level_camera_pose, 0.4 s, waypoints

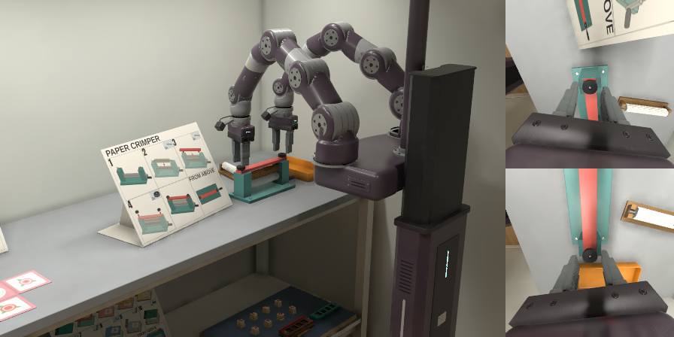R 106 639 2280, -1 100 0, -82 0 57, 42. L -40 637 2130, 0 100 0, -51 0 86, 42. Base. Camera 777, 0 30 95, 100 0 0
R527660820499600500418500557042 L490659782500600500449500586042 B500500500

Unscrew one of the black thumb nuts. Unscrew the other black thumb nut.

R527664820499600500418499557042 L490664782500600500449500586042
